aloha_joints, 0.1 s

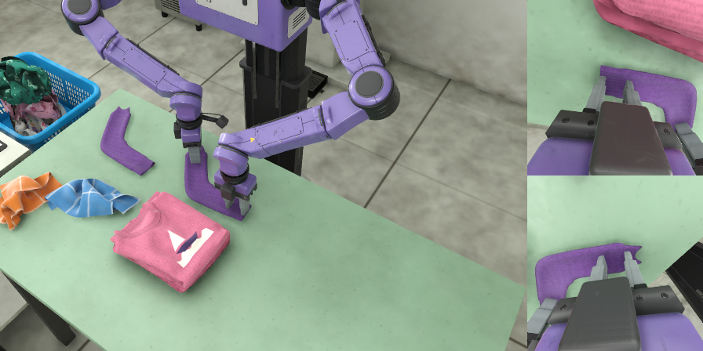R joints 74 14 66 102 -90 -80 170, 337 18 819, 0 0 -100, -78 -62 0, 33. L joints 70 54 75 107 -91 -75 86, 421 224 818, 0 0 -100, 10 -100 0, 34. Torso joints 842. Base. Camera 1020 705 1835, -54 -36 -76, -55 84 0
[1.215, 0.947, 1.305, 1.864, -1.592, -1.316, 1.500, 0.36, 1.295, 0.236, 1.150, 1.782, -1.567, -1.390, 2.974, 0.36, 0.842, 0.000, 0.000, 0.000]

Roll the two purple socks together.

[1.210, 0.943, 1.303, 1.855, -1.597, -1.308, 1.496, 0.33, 1.287, 0.233, 1.145, 1.770, -1.577, -1.381, 2.972, 0.36, 0.842, 0.000, 0.000, 0.000]
